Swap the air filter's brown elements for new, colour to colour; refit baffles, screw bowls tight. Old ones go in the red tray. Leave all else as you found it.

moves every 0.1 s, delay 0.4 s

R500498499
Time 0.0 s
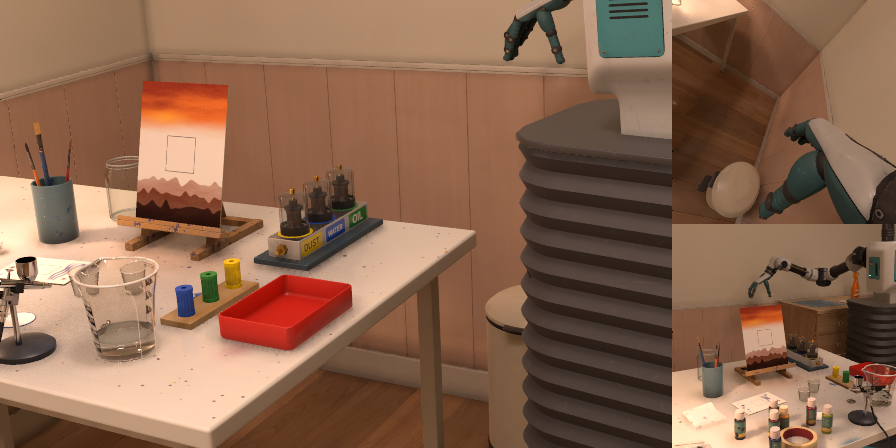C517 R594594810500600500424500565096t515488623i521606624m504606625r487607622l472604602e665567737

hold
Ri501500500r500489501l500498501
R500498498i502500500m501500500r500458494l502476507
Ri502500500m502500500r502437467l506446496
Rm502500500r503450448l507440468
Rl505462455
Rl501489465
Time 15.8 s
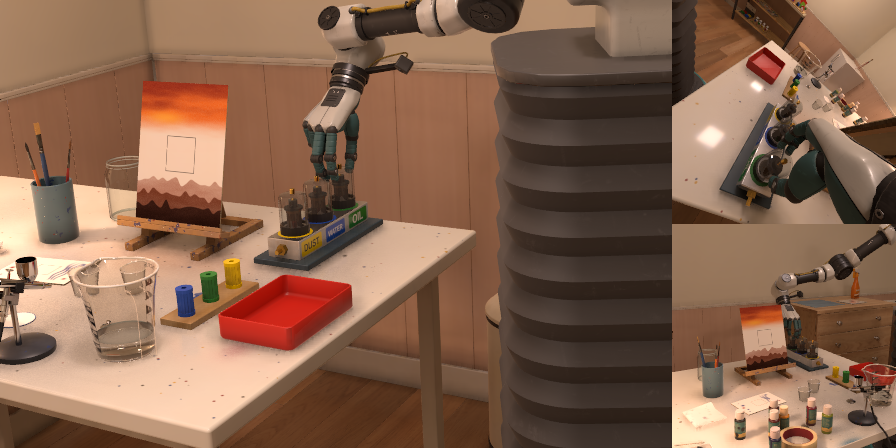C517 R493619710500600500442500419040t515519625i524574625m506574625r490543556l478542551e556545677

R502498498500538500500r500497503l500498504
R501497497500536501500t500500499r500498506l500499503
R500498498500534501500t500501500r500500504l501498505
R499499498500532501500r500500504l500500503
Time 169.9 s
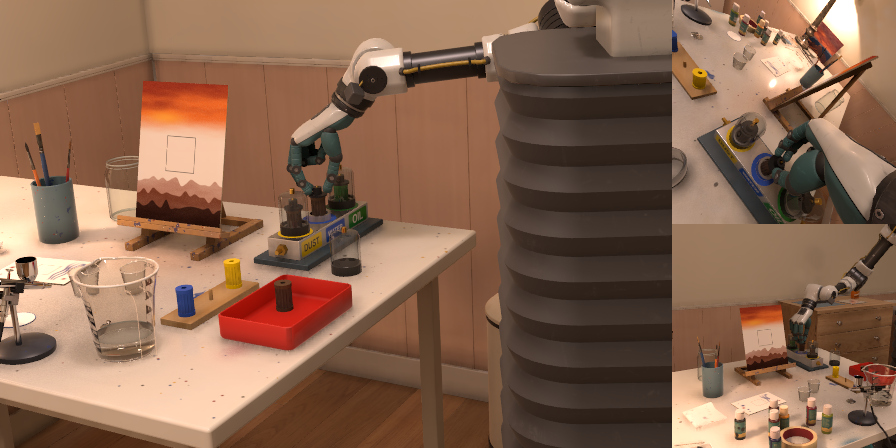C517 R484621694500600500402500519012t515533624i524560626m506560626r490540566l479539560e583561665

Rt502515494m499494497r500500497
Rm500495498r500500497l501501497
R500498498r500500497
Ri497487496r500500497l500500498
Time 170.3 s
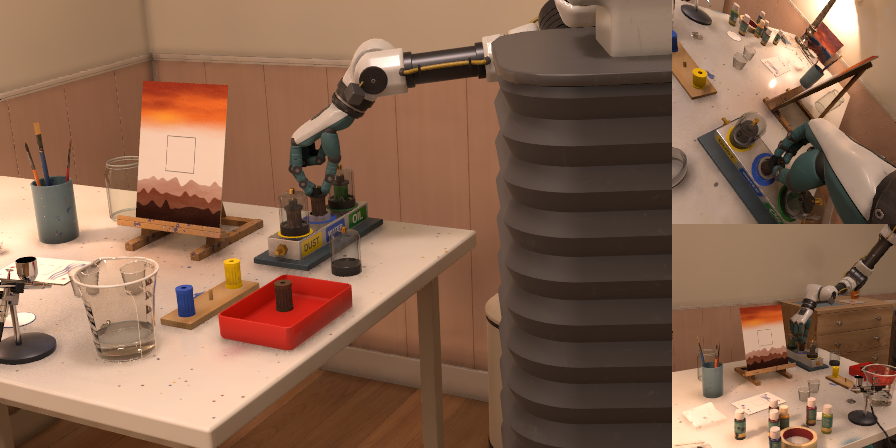C517 R484621694500600500402500519009t515535624i524560626m506557625r490540566l478539559e583561665

Rr500500497l500500498
Rt501516494i497486495m499495497l500500498
Rt501514495i498488495m500496498r500501497l500501498
Rt502516494i498486495m500495498l500501498
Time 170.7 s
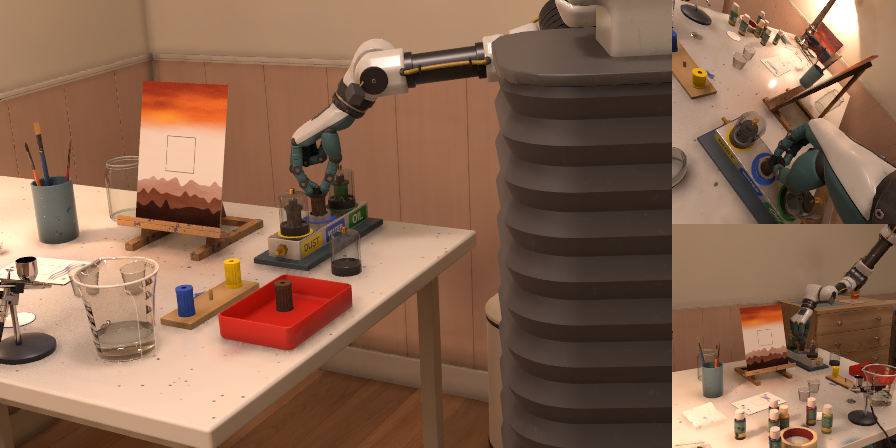C517 R484621694500600500402500519007t515537623i525561626m506556624r490540562l479540555e583561665

Rt502518493i497485494m500494497
Rt503521492i496484494m499493497r499501499l500501499
R500496498l500501499
R500492499t502514495i497487495m500496498r500501499
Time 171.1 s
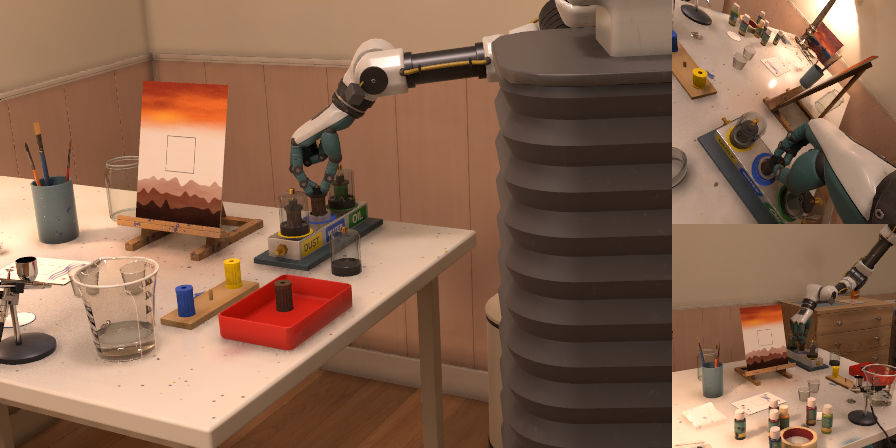C517 R484621694500600500402500519007t515536623i524560626m506556624r490540559l479540553e583561665

R500485499m500495498r500501499
R499479499t502515494m500492496
R499475498t503518493i498489496m500491495r500501499
R501475498501501500500t503519492i498488496m500490495
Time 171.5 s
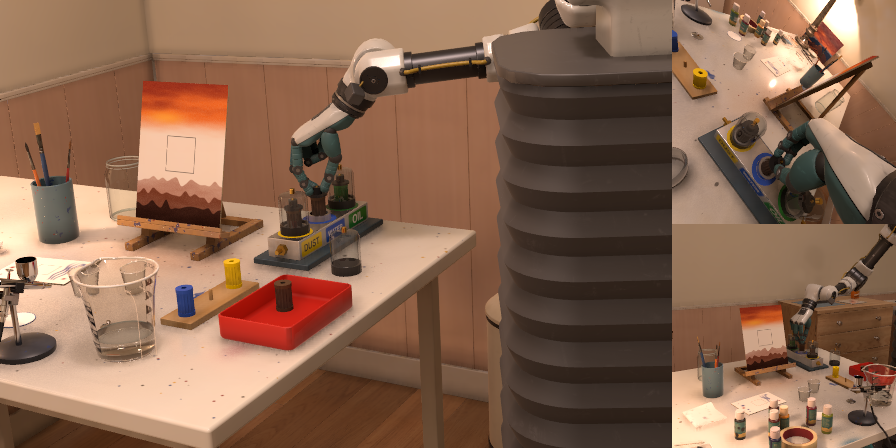C517 R484621694500600500402500519004t515538623i523557625m505556624r490541557l478542551e584560666

R508485493500503500500t502516494i498490496m500493496
R515496487500505500500t501512496i498492497m500495498
R523509479500505500500
R529521472500505500500
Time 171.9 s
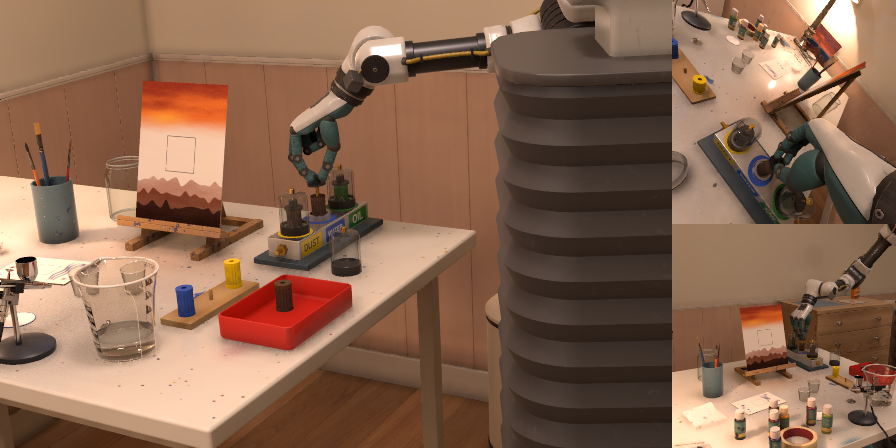C517 R484614694500600500402500519004t515538623i524557625m506556624r490542556l478542551e585558669

R530530470500505500500
R527535472500505500500
R522541477500505499500
R517544483500505499500
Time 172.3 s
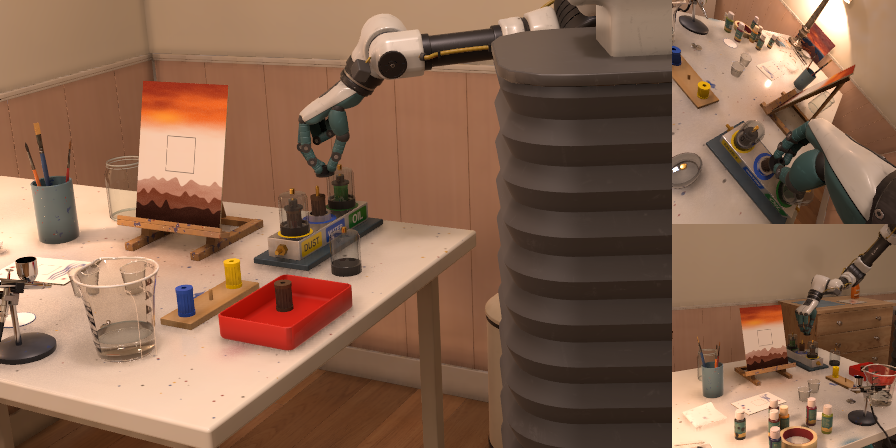C517 R489612689500600500403499525004t515537623i524557625m506556624r490543556l478542551e592557669

R509536491500504500500
R503527496
R500518499500501500500
R499512499
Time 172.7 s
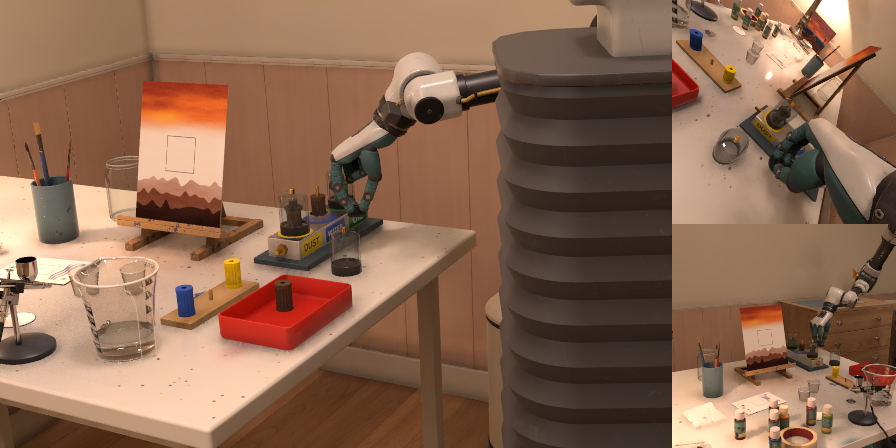C517 R501628677500600500405500532004t515537623i524557625m506556624r490543556l478542551e601565654

R499505499
hold
hold
hold
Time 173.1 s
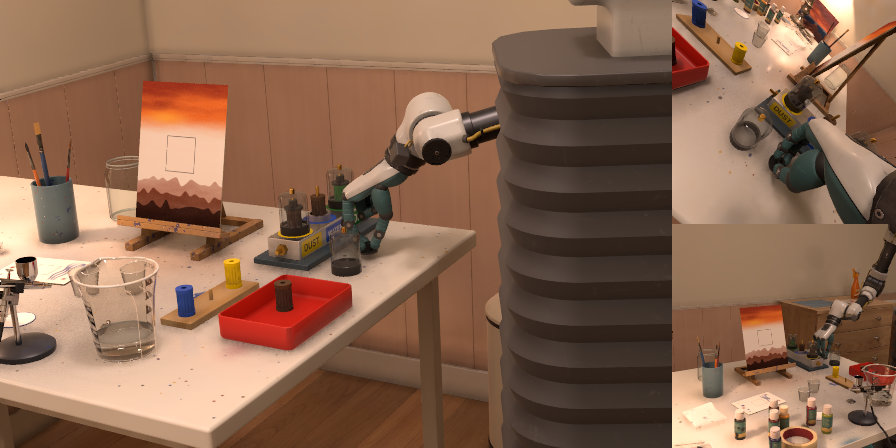C517 R503641675500600500407500536004t515537623i524557625m506556624r490543556l478542551e600569645

hold
R500500500
hold
R499500499
Rt501515494m499493496
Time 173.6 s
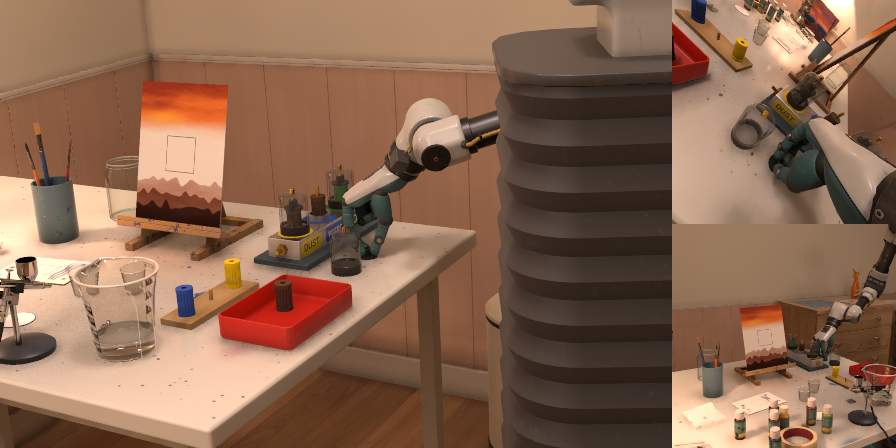C517 R503642675500600500407500536004t515537624i524557625m506556624r490543556l478542551e599570644

Rt500514495
Rt501516493i498491496
Rt501508497i499495498m500497498
R500499500500499500500t501500500i500501500m501500500
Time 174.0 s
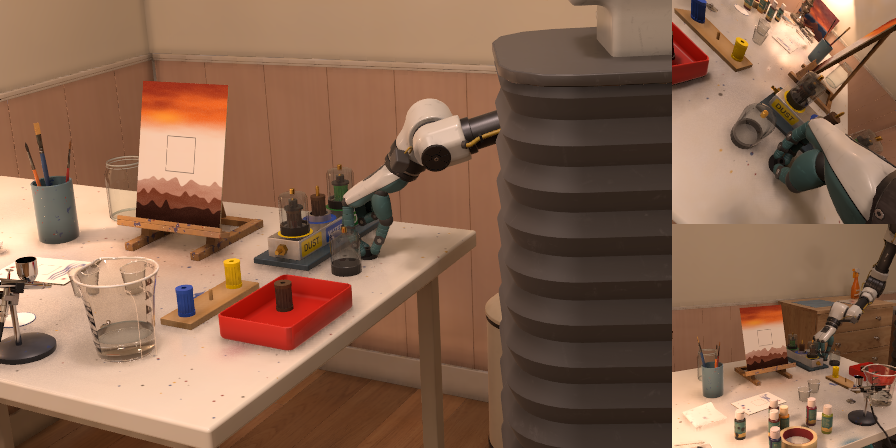C517 R503642675500600500407500536004t515537624i524557625m506556624r490543556l478542551e599570644

Rt500498500i500503500m501503500
R500499499500500500500t500496500i500504500m500505500
R499493499t500489500i500511500m500511501r500499502l500499501
R499482499i500513500m500512501r500498506l501497503
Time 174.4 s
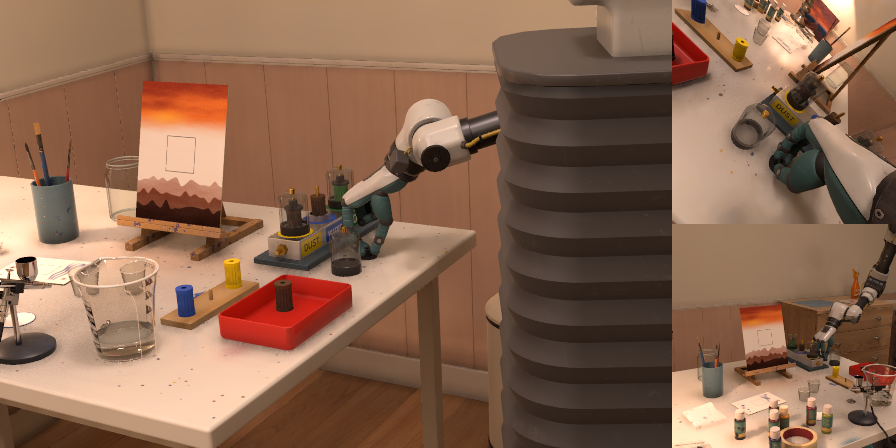C517 R503642675500600500407500536004t515537623i524556625m505556624r490543556l478542551e599570644

R496470502500498500500t500493501i500508500m500507501r500498506l501498505
R492459506500496500500r500499503
R486454512500495499500i500499500r500500504l500500502
R480456518500495499500r500500504l500500502
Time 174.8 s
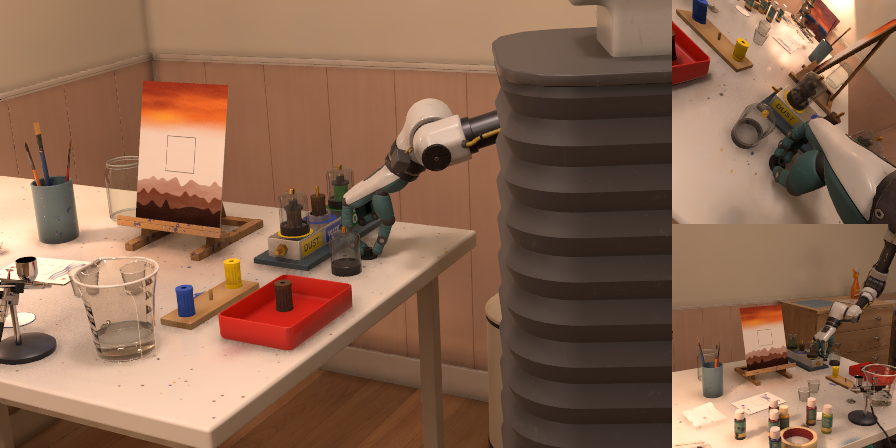C517 R503642675500600500407500536015t515532623i524562625m506562624r490542556l478541551e600570645

R473460523500494500500
R469465526500494500500r500500502l500500502
R469472527500495500500l500500502
R472480525500495500500
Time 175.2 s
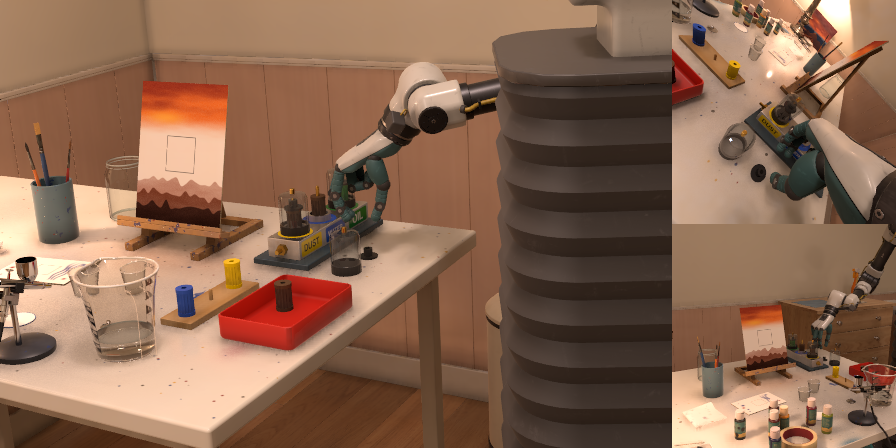C517 R501626678500600500405500531030t515525624i524570625m506569625r490540562l479539556e601564655

R480488518500496500500
R490494508l501500501
hold
hold
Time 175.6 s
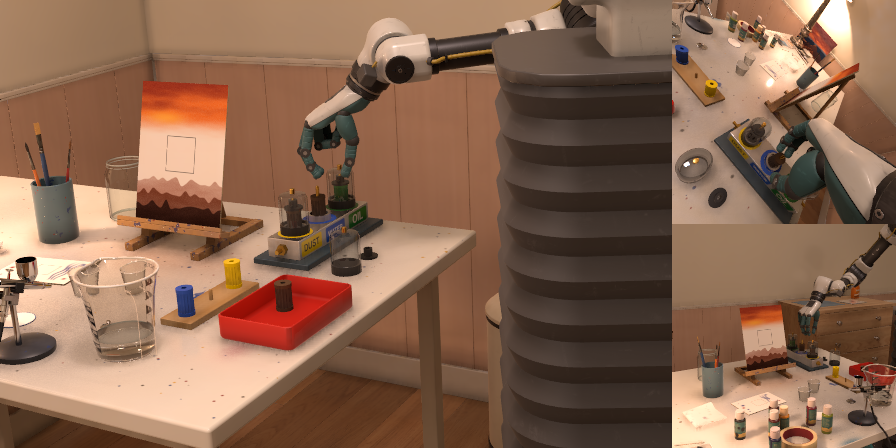C517 R489612689500600500403500523030t515525624i524569625m506569625r490540566l478539558e591556670

hold
hold
R500508499
R500517499
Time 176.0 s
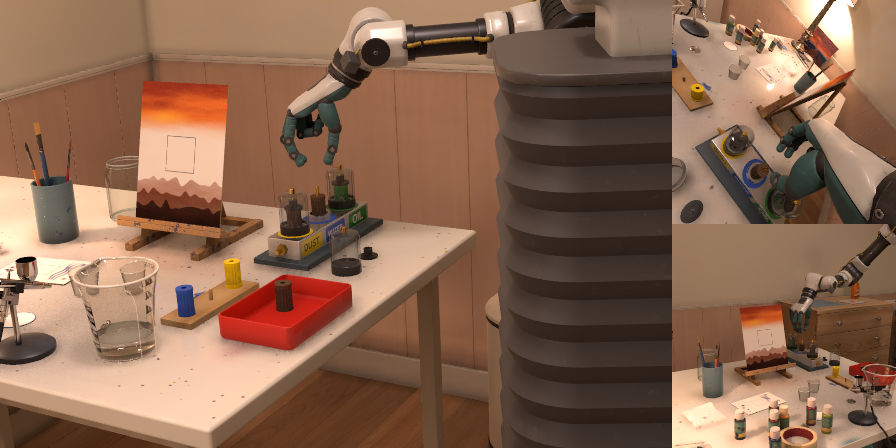C517 R484609695500600500402500520030t515525624i524569625m506569625r490540566l479539559e586555672

R500522498
R501522499
R500522499
R500521499
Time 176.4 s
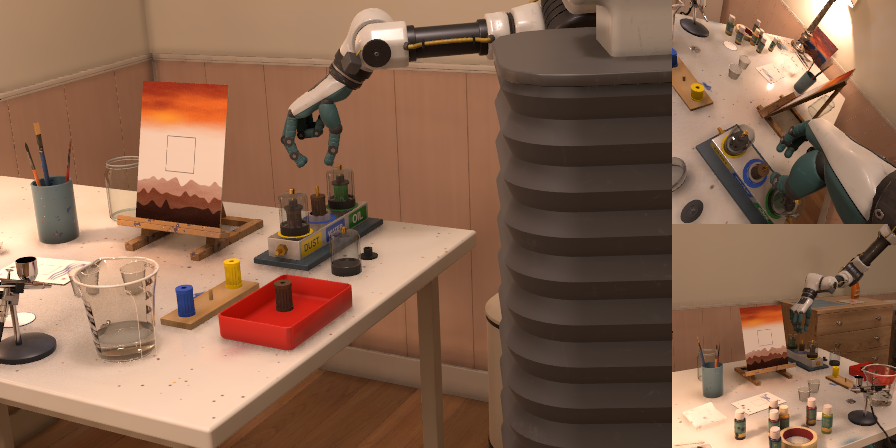C517 R484612694500600500402500520030t515525624i524569625m506569625r490540566l479539560e585557670

R500518499
R500513499
R500507499
hold
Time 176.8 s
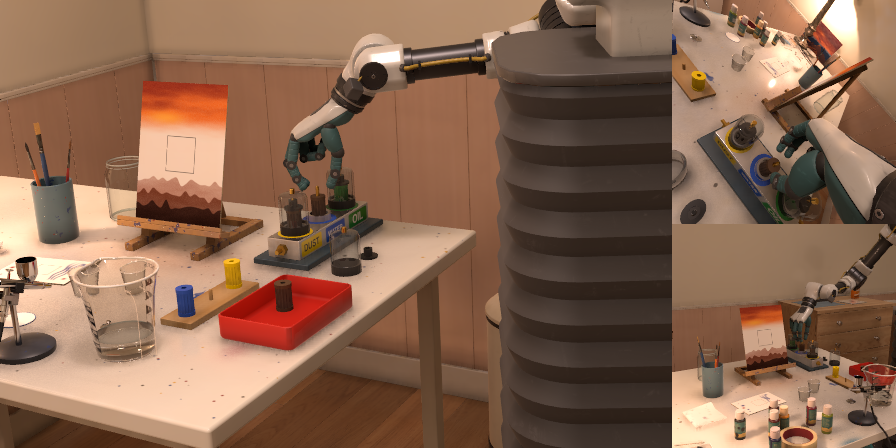C517 R484621694500600500402500520030t515525624i524569625m506569625r490540566l479539560e583561665

hold
hold
hold
hold
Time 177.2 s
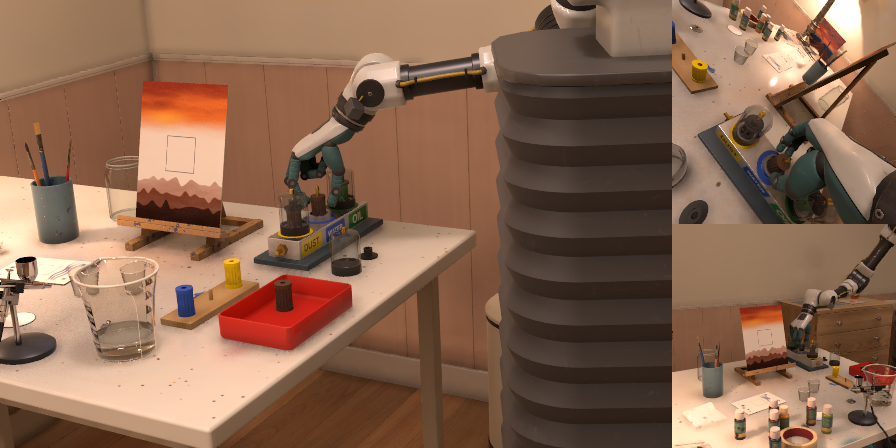C517 R484627694500600500402500520030t515525624i524569625m506569625r490540566l479539560e581563662

R500498499
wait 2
R500498499
hold
Rt500505500i500496500m500496500
hold
Rt500505500i499496500m500495500
Rt500505500i499496500m500495500
Rt500499500i500496500m500495500
Rt500501499i500501500m501500500
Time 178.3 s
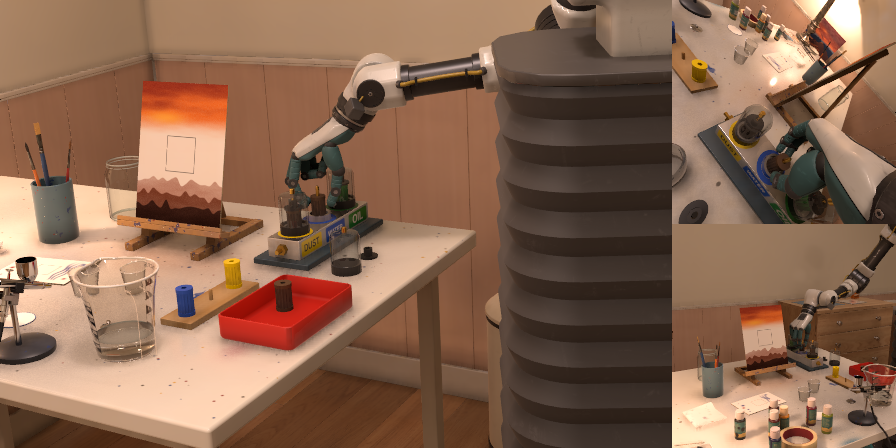C517 R484627694500600500402500520025t515527625i524567625m506567625r490540566l479539560e581563662

Rt501512497i499497499m500496498r500500499l500500499
Rt502523493i498492498m500492496r500500497l500500497
Ri499491497m499491496
Rt502520493i499491497r500500497l501500497
Rt502520493i499490497m500490496r500500497l501501498
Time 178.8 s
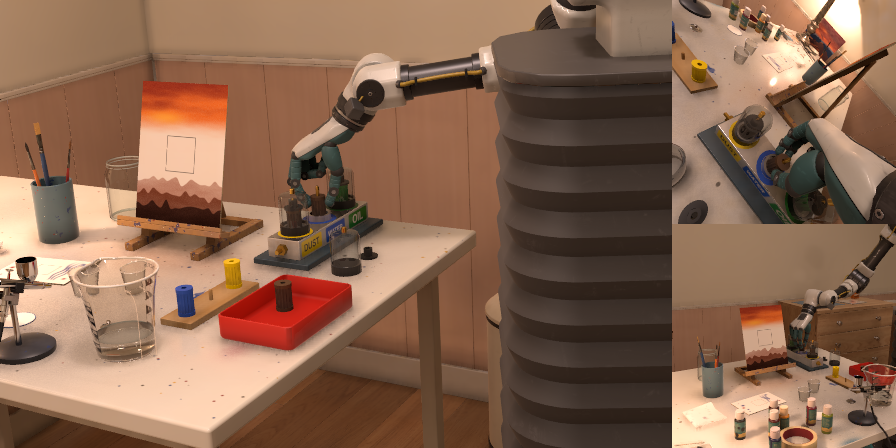C517 R484627694500600500402500520020t515529624i524564625m506563625r490540566l479539560e581563662

Rl501501498
Rt502521492r500500497l500500498
Rt503525490i498488496m499489495l500500498
R500495499t503526489m499488494r499500497l500500498
R500491499l500501498
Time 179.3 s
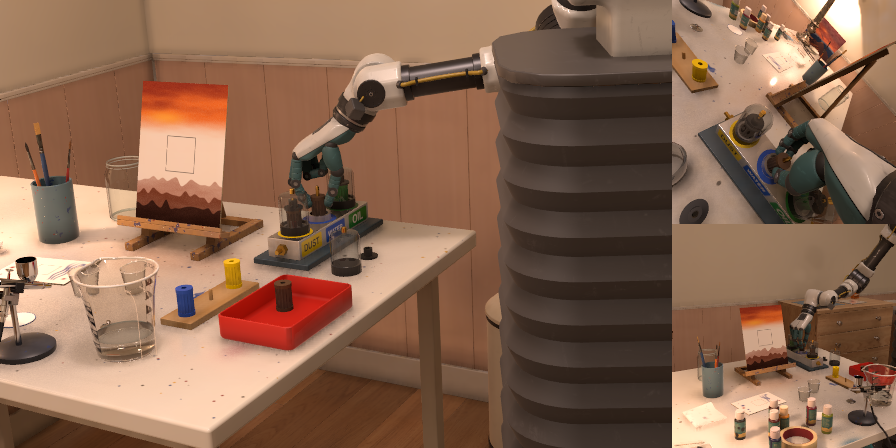C517 R484627694500600500402500520016t515532624i524564625m506562625r491540562l479539556e581563662

R499482499i498487496r500501498
R499472499
R499466499t502524490i497487495r500501499l500501499
R499461498501499501500
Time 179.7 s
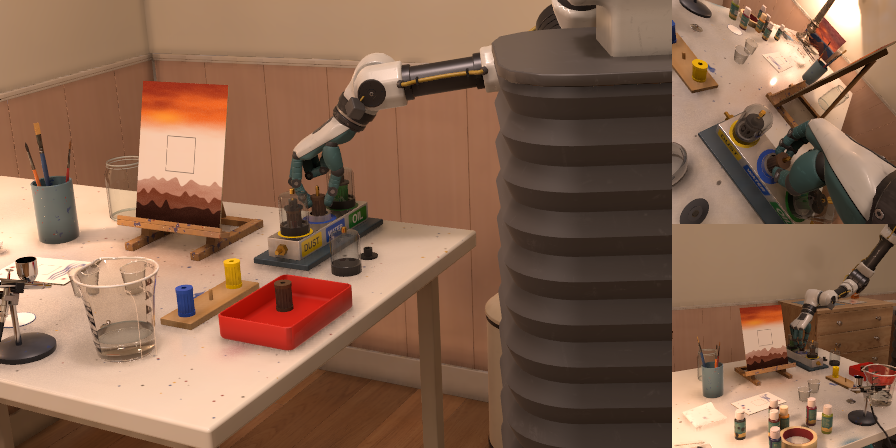C517 R484627694500600500402500520015t516533624i524564625m505562625r490540558l479540552e582563663

R499462497501497501500
R499466494500494500500t501524490r500501499
R497475482500490499500
R495487468500485499500
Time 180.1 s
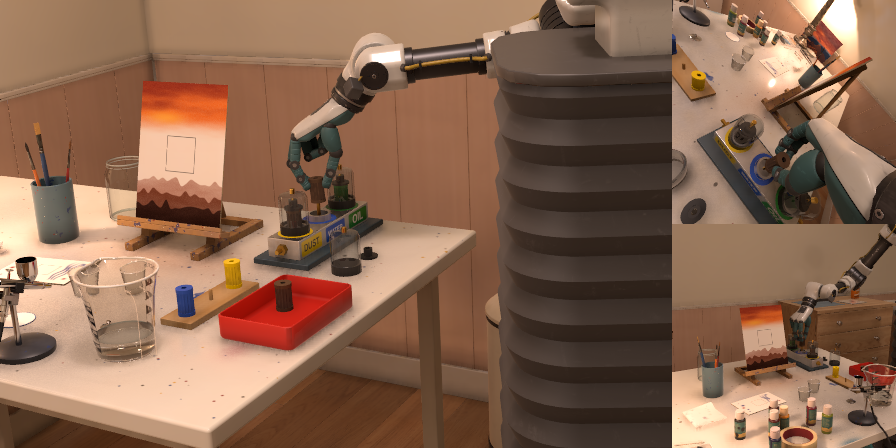C517 R484617694500600500402500520015t516533624i524564625m505562625r490541557l479541551e584560666

R491493455499483500500
R490495449499483500500
R489497446500483500500
R489499445500483499500
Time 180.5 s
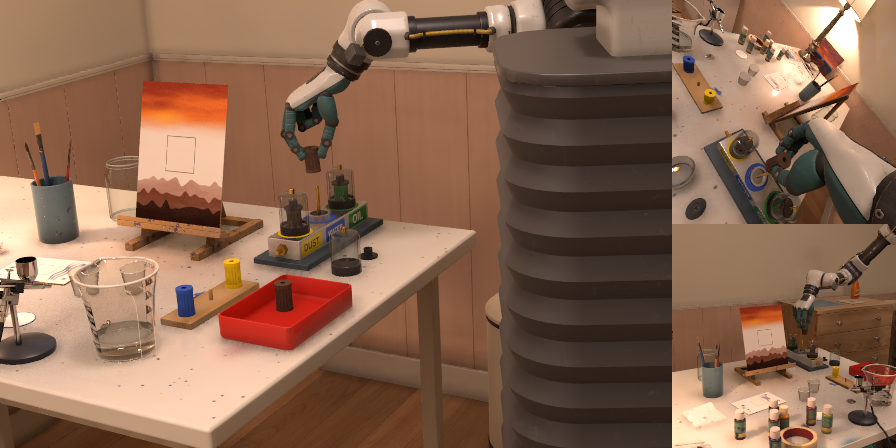C517 R483605689500600501400500508015t516533624i524564625m505562625r490542556l478542551e586554673

R489501446500483499500
R489503446500482500500
R489505446500482500500
R489507447500483500500
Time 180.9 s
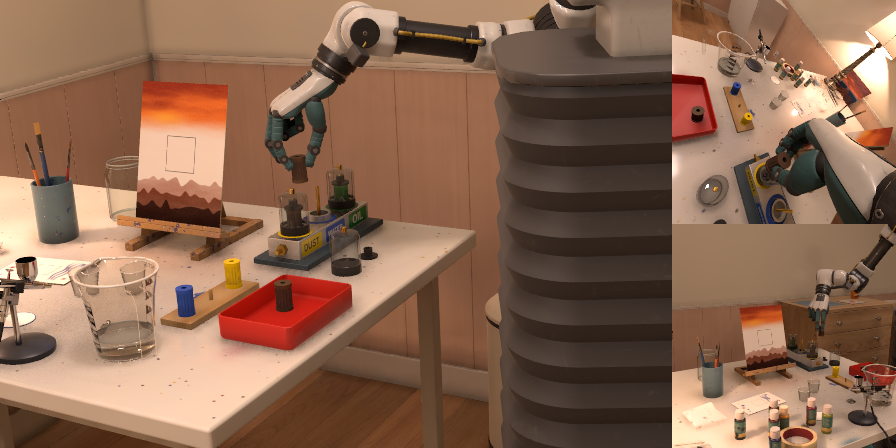C517 R478604668500600501401500483015t516533624i524564625m505562625r490542556l478542551e581563663

R489509447500483500500
R490511448500483500500
R490514449500483500500
R490517450500483500500t500524491r499501500
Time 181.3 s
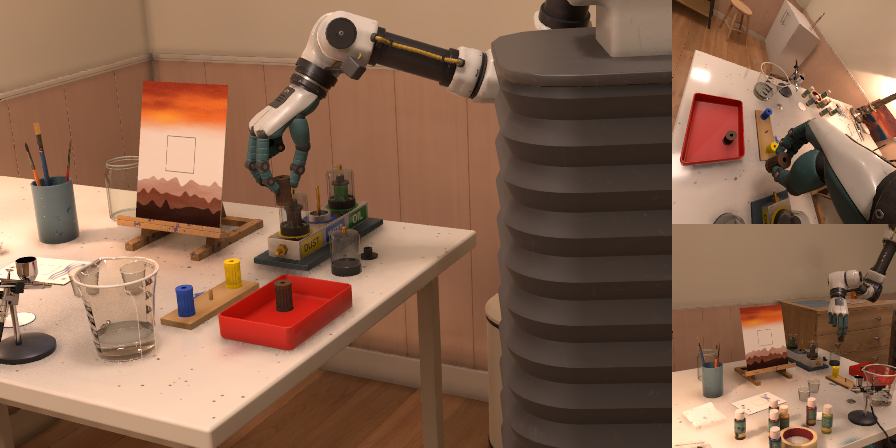C517 R471606642500600501411500455015t516533624i524564625m505562625r490542556l478542551e567573638

R491522455500483500500
R493528461499484500500
R496529476500486500500
R498526489500490500500
